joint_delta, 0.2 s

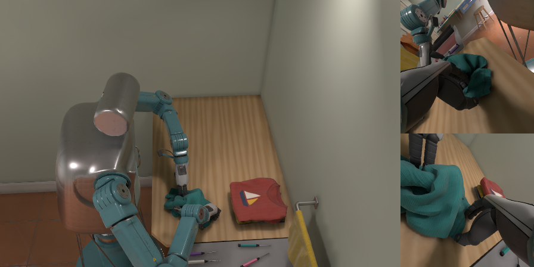R joints 49 54 -67 127 36 -57 32, 420 -141 785, 1 1 -100, 77 64 1, 52, tips 15 13 124, 21 80 125, 4 81 125. L joints 57 39 -78 126 56 -59 -4, 329 29 791, 0 0 -100, -8 100 0, 38, tips 15 -21 124, 21 -73 126, 4 -74 125. Torso joints 247. Base. Camera 241 -1049 2220, 11 70 -71, 99 -14 2

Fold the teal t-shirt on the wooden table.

R497501499499497504500492t500509499i500494499m500497499 L499499499498498501499495t500494500i500504499m500502500 B500500500
